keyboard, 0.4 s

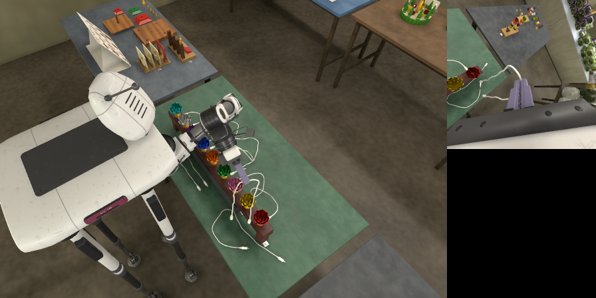R 53 866 478, 45 65 -61, 10 -72 -69, 2. Base. Camera 2248, -2 82 57, 100 2 0

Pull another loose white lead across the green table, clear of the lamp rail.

> d51 r51 w31 k7 q3 l10 x2
